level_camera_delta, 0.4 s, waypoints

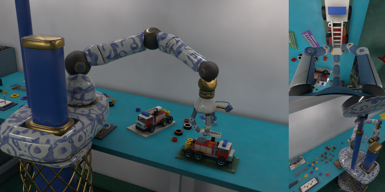R 255 628 1158, 2 100 0, -82 1 -57, 24, tips 0 -20 146, 18 10 146, -17 10 146. Base. Camera 757, 1 39 92, 100 -2 0

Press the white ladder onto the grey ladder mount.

R500513501500500500484t501509496i489492494m507496497
